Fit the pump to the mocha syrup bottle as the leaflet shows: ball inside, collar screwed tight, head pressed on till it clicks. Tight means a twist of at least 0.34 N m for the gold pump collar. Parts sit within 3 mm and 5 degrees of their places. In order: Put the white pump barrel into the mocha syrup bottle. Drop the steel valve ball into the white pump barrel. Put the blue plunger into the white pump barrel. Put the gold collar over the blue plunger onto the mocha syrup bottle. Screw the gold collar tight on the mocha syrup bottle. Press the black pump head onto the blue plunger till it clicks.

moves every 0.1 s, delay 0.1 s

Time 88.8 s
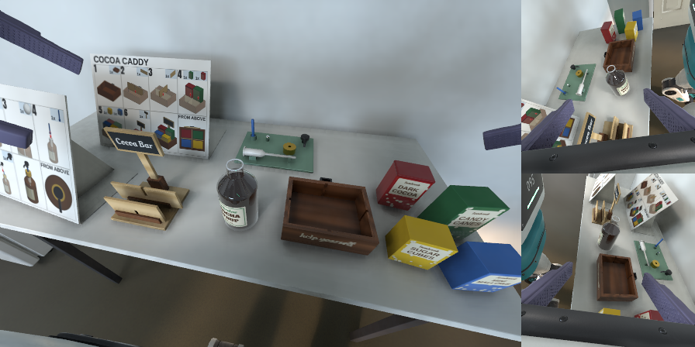C544 R564536284431562538534482592128e637545210 L440523310571567524511522403128e366536254

hold
R500497500 L500497500
R500490500e500490500 L500491500e500490500
R500482500e500483501 L500482500e500483500
R500477500e500476499 L500477500e500476500
R500475500e501472498 L500475500e500474499
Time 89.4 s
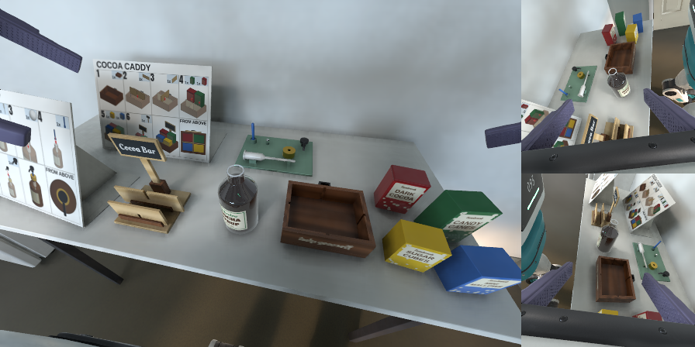C544 R564535284431562538534482592128e637546210 L440522310571567524511522403128e366536253

R500479500e500478499 L500479500e500479500
R500482500e500483500 L500481500e500482500
R500485500e500487501 L500485500e500486501
R500492500e499495503 L500492500e500493501
L500498500
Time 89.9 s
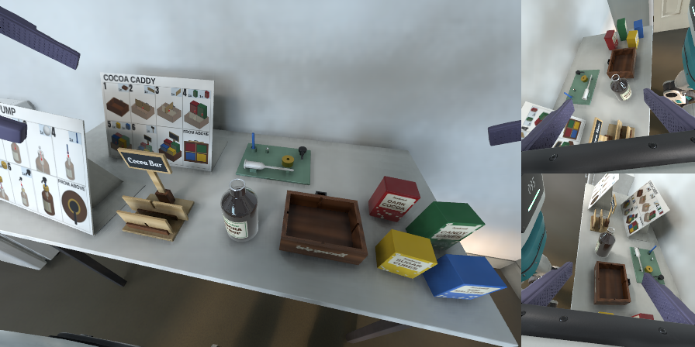C544 R564534284431562538534482592128e637544210 L440522310571567524511522403128e366535253

hold
hold
R500499500
hold
B500500507
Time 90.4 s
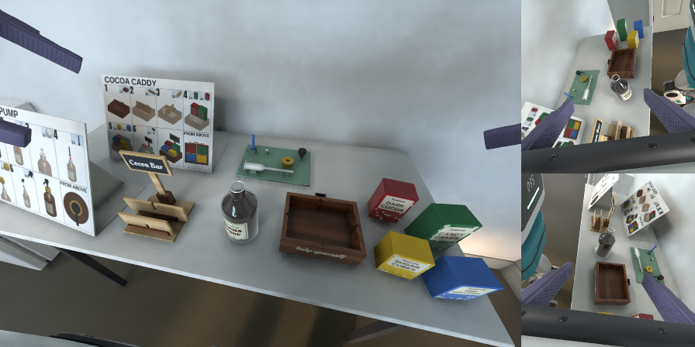C544 R564535284431562538534482592128e637545210 L440523310571567524511522403128e366535253

B500500520
B500500536
L499500500 B500500550
R499500501 B500500560
L499500499 B500500566
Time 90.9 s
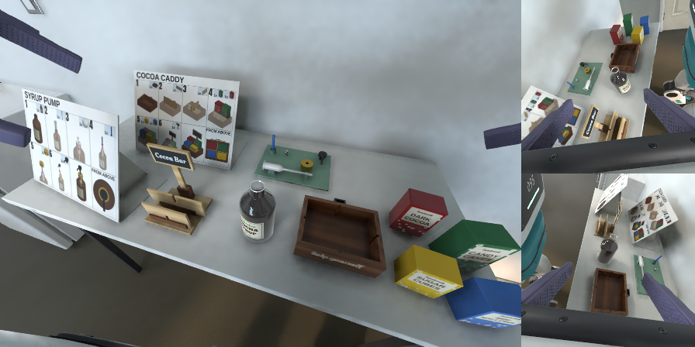C544 R564535284431562538534482592128e637545207 L440523310571567524511522403128e366535257

B500500568
B500500566
L500500500 B500500559
B500500548
B500500534
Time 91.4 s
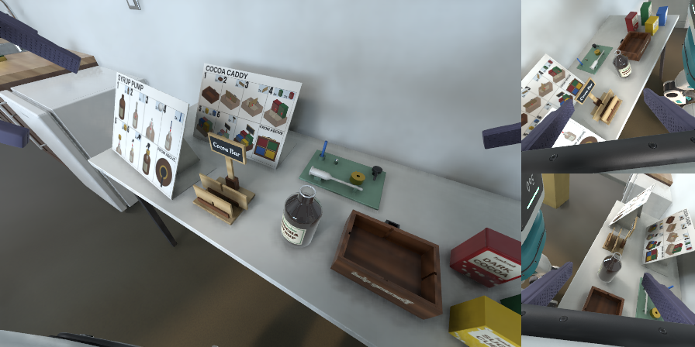C544 R564535284431562537534482592128e637544207 L439523310571566524511522403128e366536256

L501500500 B500500518
R501499499 L501500501
L502500501
L501500500
hold
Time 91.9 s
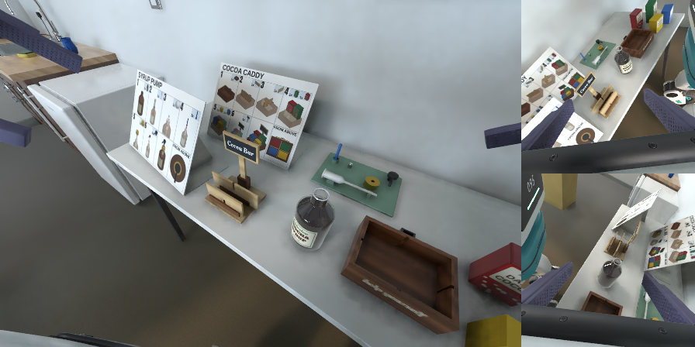C544 R564535284431562538534482592128e637545210 L440523310571567523511522403128e365535253

hold
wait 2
R500500501
R501500503500501501500
R503499505499501503500e499505505
R504499508498502504500e499507508
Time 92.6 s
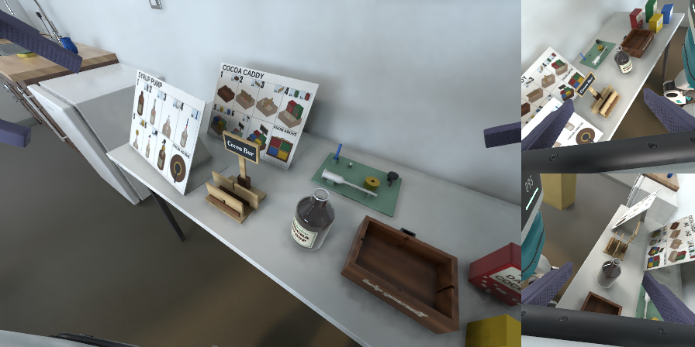C544 R564535285430561538535482592128e637545210 L440523310571567524511522403128e366535254

R504500511498502505500e499509508
R504501513497502506500e499511509
R505502516496503507500e498513513
R504503519496503508500e497514515
R502504522495502508500e496515520
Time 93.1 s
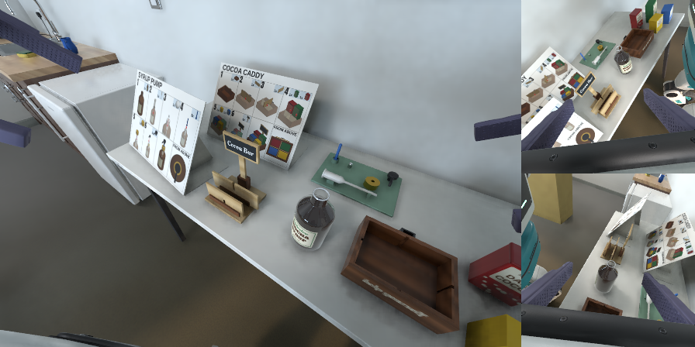C544 R567535292425555538540492591128e636550215 L440523310571567524511522403128e366535254

R499506525494502508500e495513524
R496508527493501507500e494512526
R492510528492500506500e493510529
R488512530492500505500
R483514531491500504500
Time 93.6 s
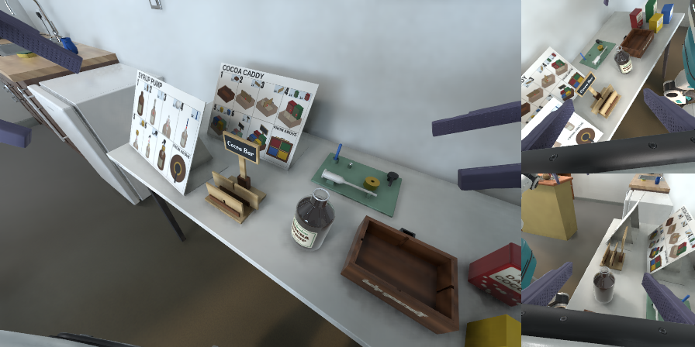C544 R565540306419549531541510591128e633557229 L440523310571567524511522403128e366535254

R478516531490499502500e488501536
R473518531490498499500e487495538
R470519529490498496500e485492539
R469521527490498493500e483488538
R468522526491498491500e482482537
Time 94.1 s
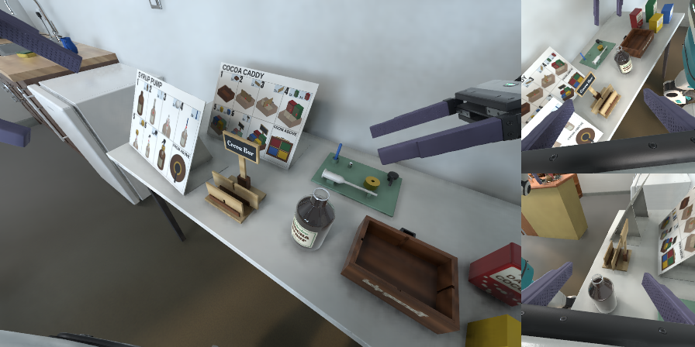C544 R551549323418555518538528588128e626557251 L440523310571567524511522403128e366535253

R469523525492499488500e480479536
R472524523493500485500e479476533
R477523521495501483500e478472530
R484522520496502482500e478470526
R490520520498503481500e478468523
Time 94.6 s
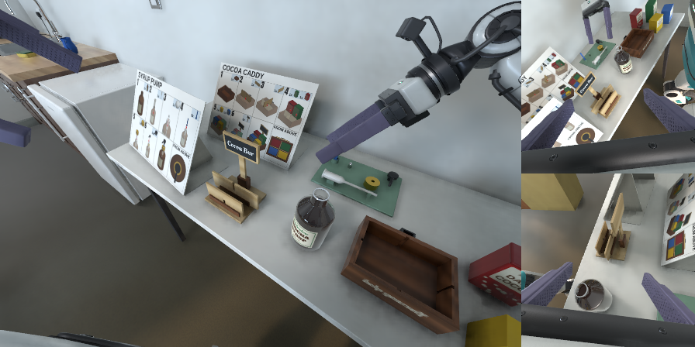C544 R535563335436576507544530585128e614545270 L440523310571567524511522403128e366535253

R497518521499504480500e478467518
R503513521501505479500e476467517
R508508521502505479500e477468512
R513505520503506481500e479470509
R516500520504506482500e481472505
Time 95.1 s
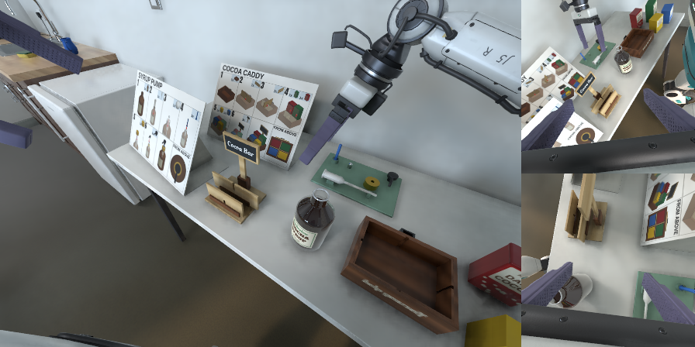C544 R536570347470595510559510580128e601527281 L440523310571567524511522403128e366536254

R518496519505506483500e482475504
R518493517505506485500e484478502
R517492515505506487500e486481501
R515491512504505489500e488484500
R512492509504503492500e491487500
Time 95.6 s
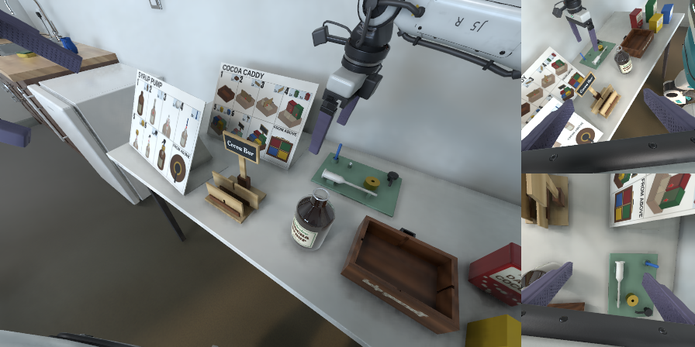C544 R546567356500598520567486573128e591514283 L440523310571567524511522403128e366535253

R509494506503502494500
R505496504
R502498502501501499500
hold
hold
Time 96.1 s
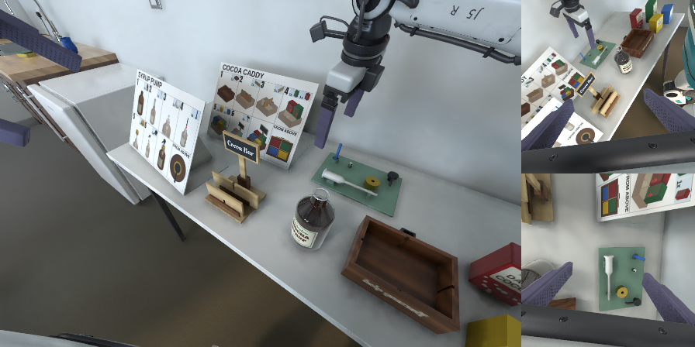C544 R549565359508597523568478570128e588509283 L440523310571567523511522403128e366535253

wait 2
L501501501
L502501502500499499500
L502501504499499497500
L504502505499499496500
L506503506499499496500e501510505
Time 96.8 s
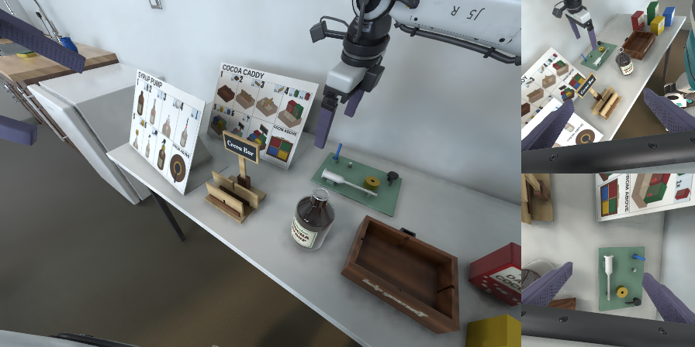C544 R549565359508597523568478570128e588509283 L441523311572565524513521403128e366536254

L508503508498498495500e502511507
L511502509498498494500e503511509
L513503510498499494500e503512509
L516503510499500494500e505511513
L520503510498500494500e506511515
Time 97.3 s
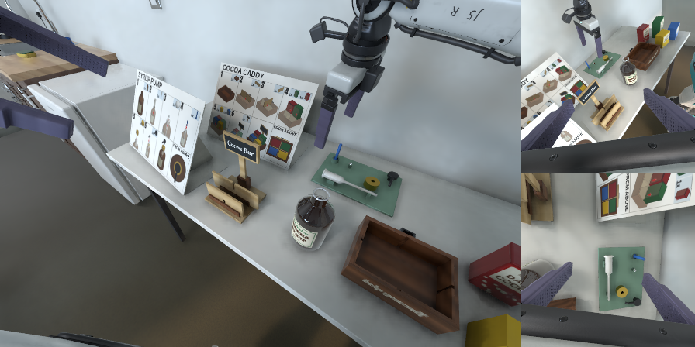C544 R549565359508597523568478570128e588510283 L446525316578558523517516403128e367541257

L524502510498501494500e507511517
L528501509498502494500e508510519
L531500508498502494500e509508520
L534500506498503495500e510505521
L536501504498503497500e511501522
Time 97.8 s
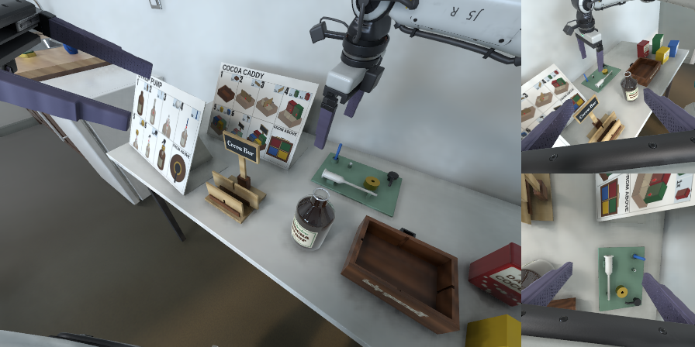C544 R549565359508597523568478570128e588510283 L461526320584550518515510402128e371546267

L537503503497502498500e513498524
L537505502496502500500e512494523
L535508500496501502500e512492521
L533510499496500503500e511491518
L532511497496500503500e512488517
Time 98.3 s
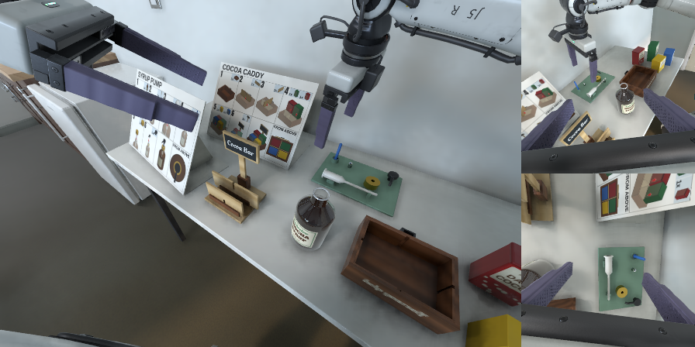C544 R549565359508597523568478570128e588510283 L482529321585552512511504401128e378545280

L530511497497500504500e510487515
L526512496498500505500e509486513
L522512496499500505500e508486511
L520511496499499504500e508485510
Re500498500 L516510497499499504500e508487508
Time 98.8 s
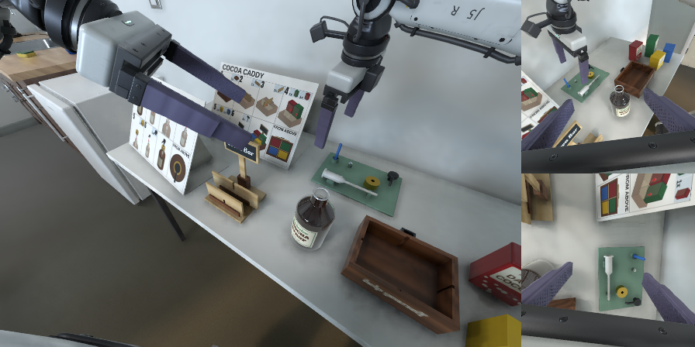C544 R549565359508597523568478570128e588509283 L497535319580560509511500401128e384537289

L513509497499500504500e506488506
L510508498500499503500e506490505
L507506499500499503500e505491504
L504504499
L502502499
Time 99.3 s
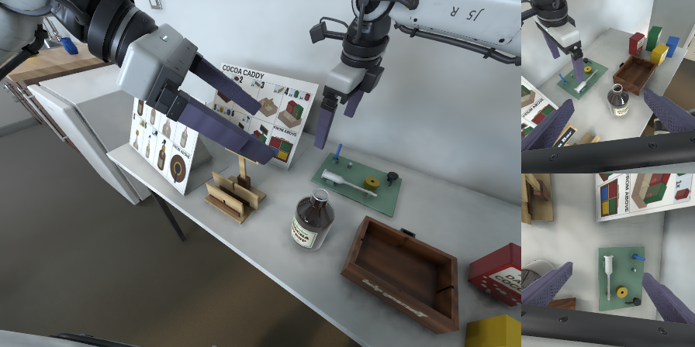C544 R549565359508597523568478570128e588509283 L503540318575565509512500401128e388531293

hold
hold
R500501500500500500460 L501500500
R501505502499499499460 L502504499500500501500
R503511505497498497460 L504510498
R506520510496497495460 L507519496
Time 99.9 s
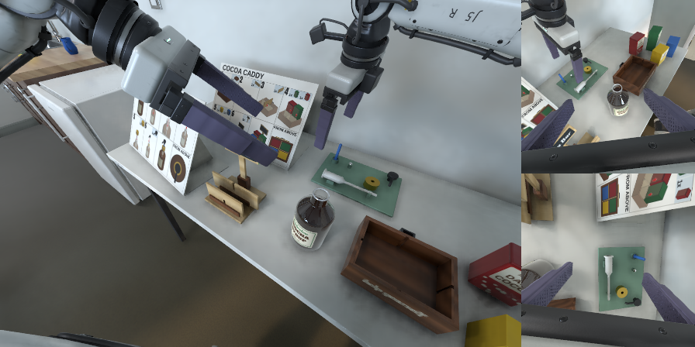C544 R549566359508597523567478571127e588510283 L503541318575565509512500401128e388531293

R507528514495496494460 L510527495500499500500
R509534516494495493468 L513532493
R509538516494495493500 L514534492
R507540514495496494500 L513533492
R505540510497497496500 L512530493e502507502
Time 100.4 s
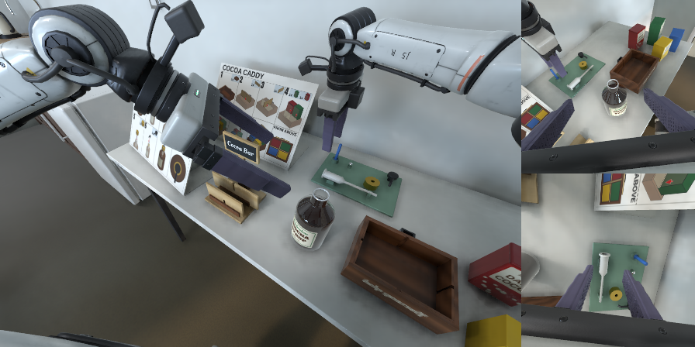C544 R554582366517598513559479578054e575519290 L509556314575566510513500401128e389536294

R503539505 L509521495e502505502
R501536502 L505513497
R500526501 L502506499
R500515500
R500507500 L500500499
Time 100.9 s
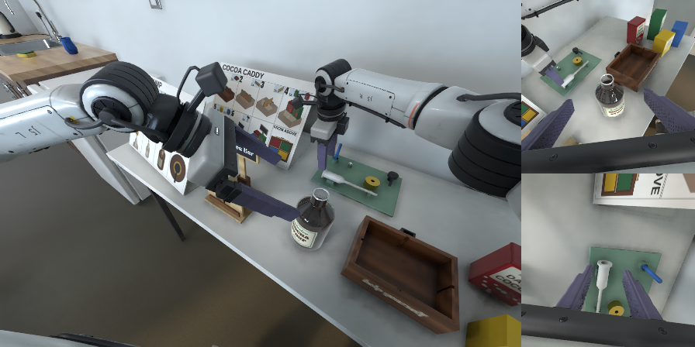C544 R555601369520597510556480580054e569530292 L513566312575566510513500401128e391539295

hold
hold
R500500500
R500501500
R500503500
R501507500
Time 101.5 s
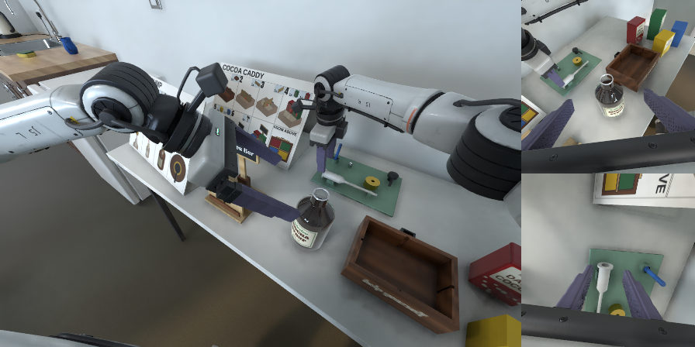C544 R555603369520597511556479580054e570531292 L513566312575566510513500401128e391539295

R501514501
R502519501
R501519501
R501517501
R501513501
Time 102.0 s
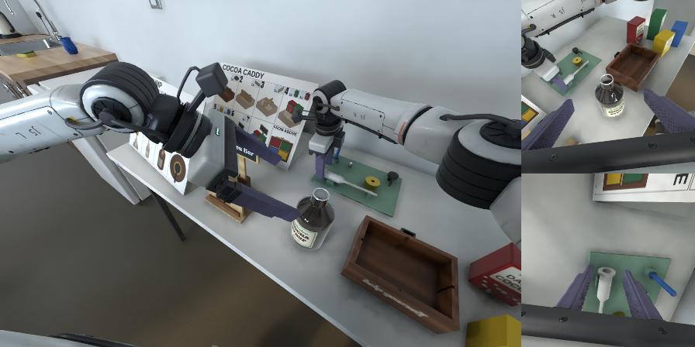C544 R556612369520597511556479580054e569535292 L513566312575566510513500401128e391539295

R501509501
R500505500
R500503500
hold
hold
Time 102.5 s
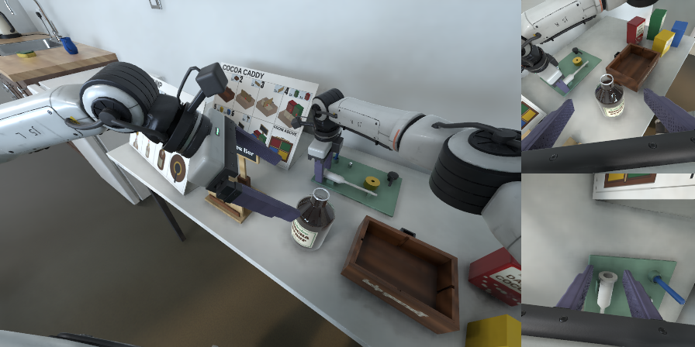C544 R556616369520597511556479580054e568538292 L513566312575566510513500401128e391539295

R500500500500500500460
R500500500500500500460
R500500500500500500460
hold
R500500500500500500460
R500500500500500500467
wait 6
R500497500
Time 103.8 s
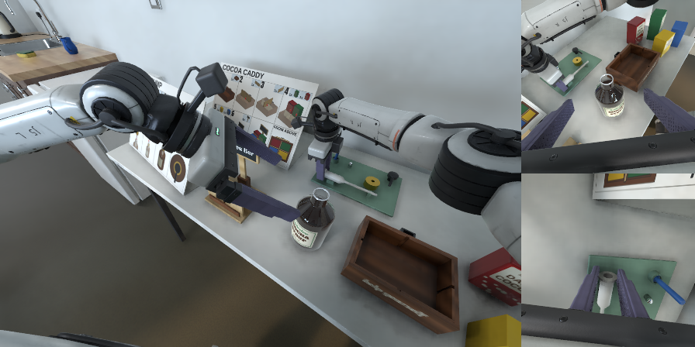C544 R556616369520597511556479580032e568538292 L513566312575566510513500401128e391539295

R500493500
R500487500
R500481500
R499476498500500501500
R497473496501499504500
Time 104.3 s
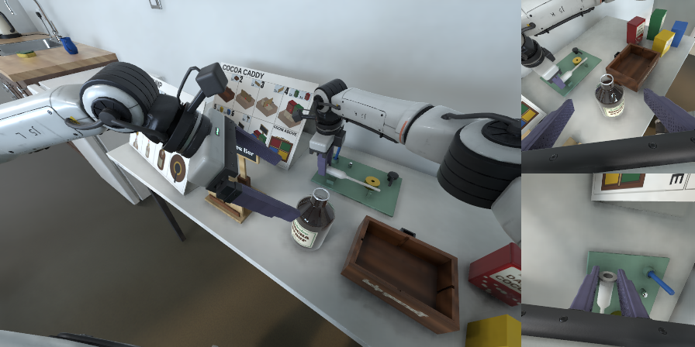C544 R556609369520597511556479580032e569535292 L513566312575566510513500401128e391539295

R495469492503498508500
R493466488505498512500
R490462485506498515500 L500500500
R488460484506497516500
R488459484507496517500
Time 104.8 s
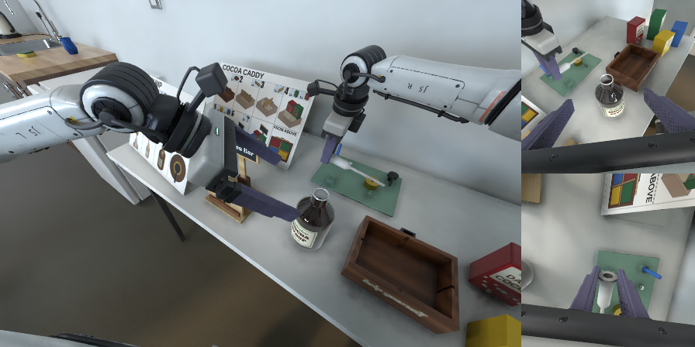C544 R552590364501598521557483580032e588524287 L513566312575566510513500401128e390539295

R488459483507496517500
R489459483507497517500
R489459483507497517500
R488459483507496518500e529498475
R489460482507496517500
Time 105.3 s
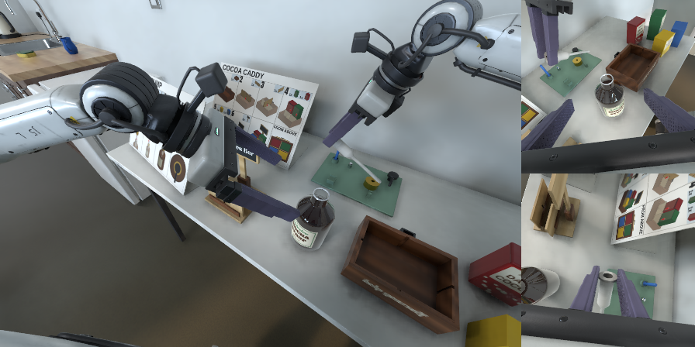C544 R546567354469589534556489582032e609521274 L513566312575566510513500401128e391539295

R490463481507496517500
R490467480507496517500
R491470479507496517500
R492471478507496517500
R492471477507496517500
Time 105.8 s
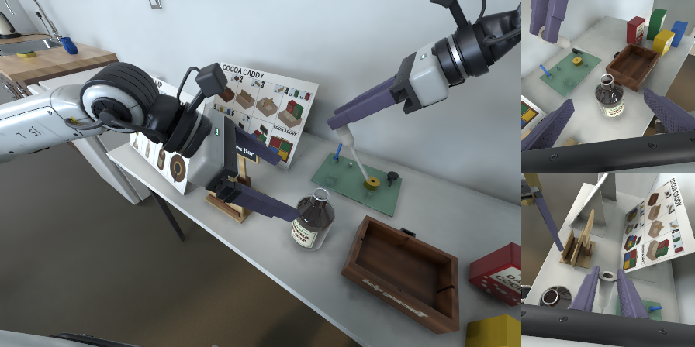C544 R540548343441569542553494584032e623524259 L513566312575566510513500401128e391539295

R492472476507496517500
R492472476507496517500
R492472476507496517500
R491474475507497517500
R491478473507497516500
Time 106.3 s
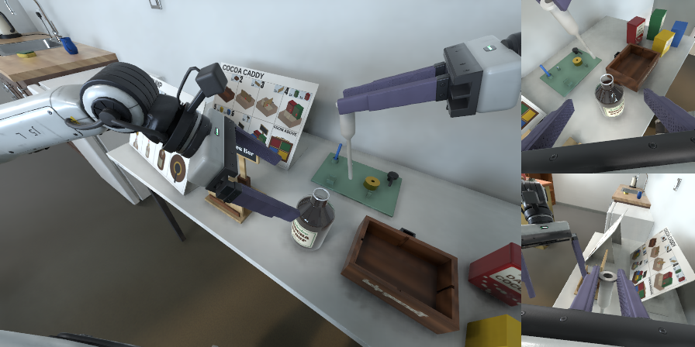C544 R536533330420540545549498587032e632531245 L513566312575566510513500401128e391539295

R490482472507496516500
R490488474507496515500
R493496480505497511500
R495503486503498507500
R497506493501499504500
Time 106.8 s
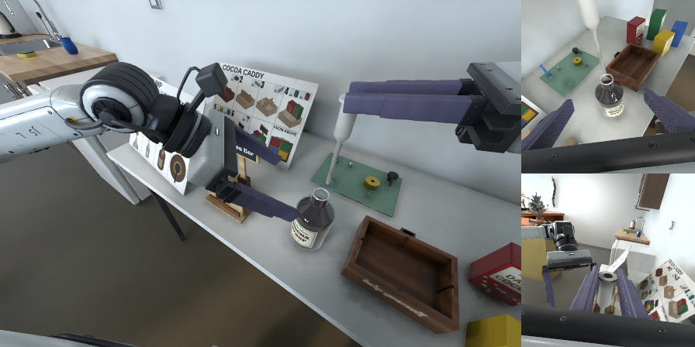C544 R532526317411514544545500590032e636539231 L513566312575566510513500401128e391539295

R499507498
R500505499500499500500
R500502500
hold
hold
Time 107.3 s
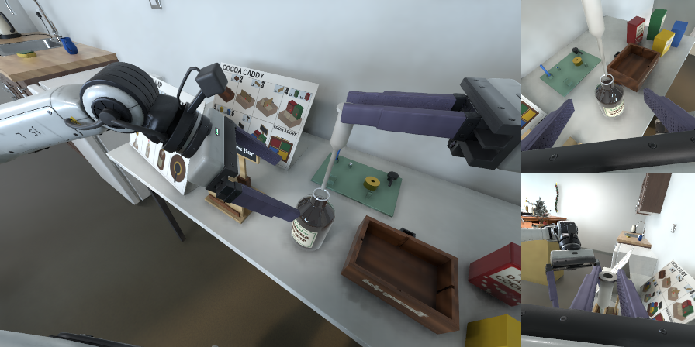C544 R531529316411511543544500590032e636541229 L513566312575566510513500401128e391539295

R500503500
R500507500
R500514499
R500522499
R501531500
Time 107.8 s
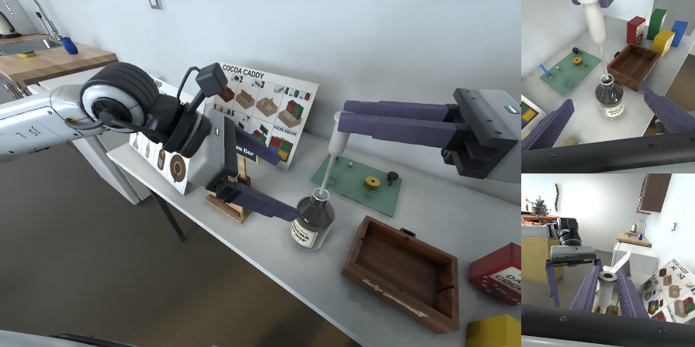C544 R531533315411511543544500590032e636542229 L513566312575566510513500401128e391539295

R501537500e501509492
R500540500e500510494
R500541500e499513496
R500537500e499514496
R500532500e498512498
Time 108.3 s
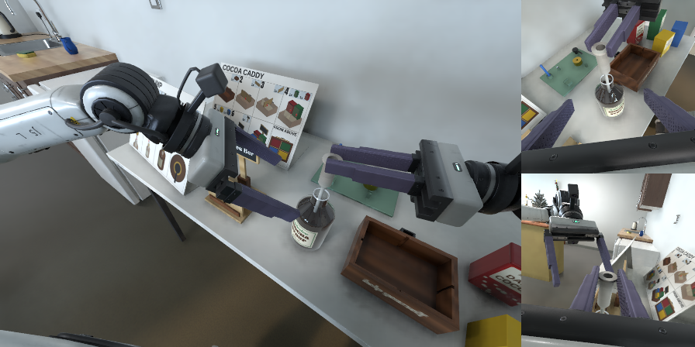C544 R531554315410511543544500590032e636548226 L513566312575566510513500401128e391539295

R500529500
R500526500
R500523500
R500520500
R500515500
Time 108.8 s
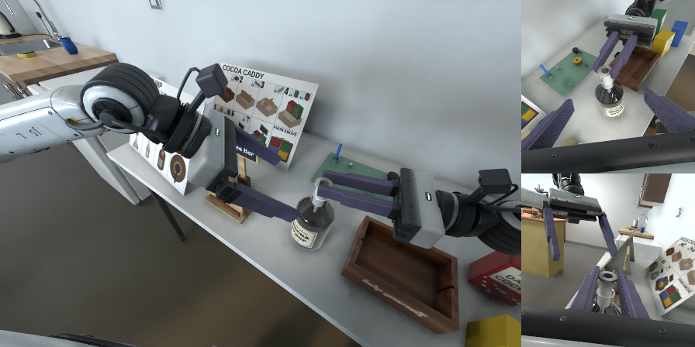C544 R531569316411511543544500590032e635555225 L513566312575566510513500401128e391539295

R500510500500500500514
R500505500
hold
hold
hold
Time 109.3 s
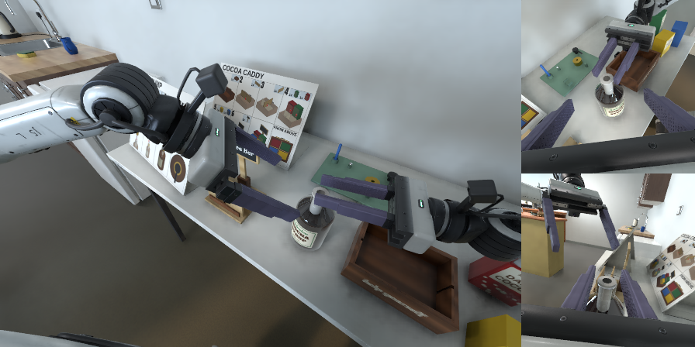C544 R531572316411511543544500590046e634557225 L513566312575566510513500401128e391539295

hold
R504497498
R508494496
R515491497499501500500
R521490501499503499500
R525494512497506497500
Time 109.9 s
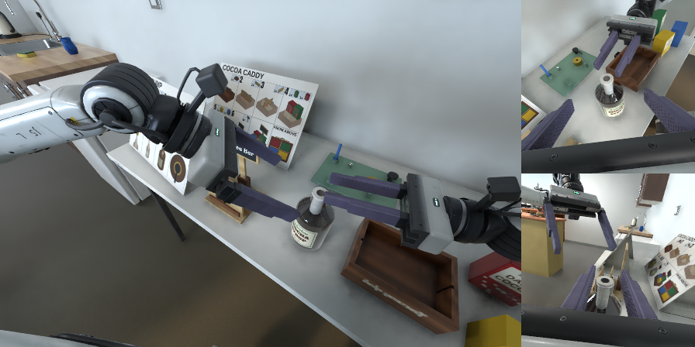C544 R536569315411512545545501589046e635554222 L513566312575566510513500401128e391539295

R527499524495508495486
R528507537493511494500
R529513544492514493500
R529517546491515493500
R530520546491515492500
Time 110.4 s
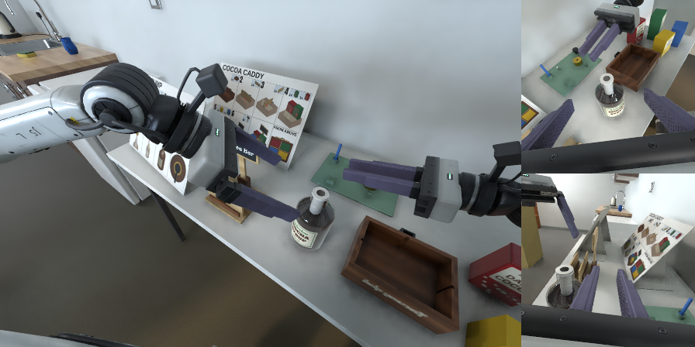C544 R551572332423527559562505579032e636549224 L513566312575566510513500401128e391539295

R530522545491515492500e497489526
R529523544492515492500e495487529
R529525543492515492500e493489530
R529527542491515492500e491490531
R529529541491516492500e488494533
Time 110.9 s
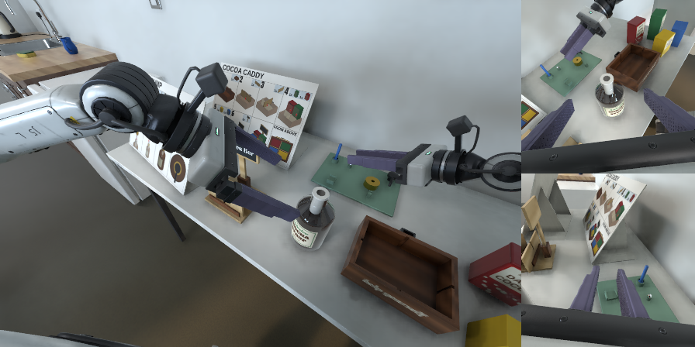C544 R567585356446547570581506558032e634544239 L513566312575566510513500401128e391539295

R529531540491516492500e486497532
R528531538492514492500e483498534
R525531535492513493500
R518529528494511494500
R512526521496507496500
